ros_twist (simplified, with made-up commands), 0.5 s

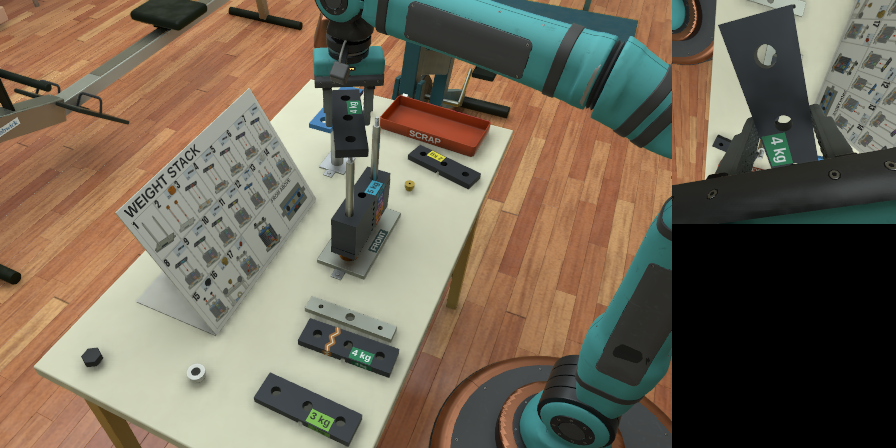R 485 330 350, -1 0 -100, 29 96 0, 54. Base. Camera -282 629 914, 67 -24 -71, -34 -94 0

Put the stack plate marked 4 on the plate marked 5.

twist: {linear: {x: 0.051, y: -0.070, z: -0.083}, angular: {x: 0.01, y: 0.00, z: -0.77}}
gripper: {position: 0.048}
cmd_vel: {linear: {x: 0.000, y: 0.000}, angular: {z: 0.000}}
